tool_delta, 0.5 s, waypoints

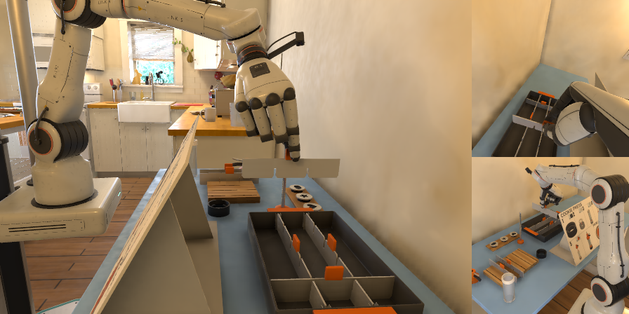R 113 122 561, 32 95 1, -2 1 -100, 0, tips 21 55 176, 23 76 178, 9 64 90, -15 60 80, -31 59 72. Camera 332, 1 24 97, 100 -2 0

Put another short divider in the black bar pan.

R508609598499501501500t502517493i503481493m500500500r500500500l501500500
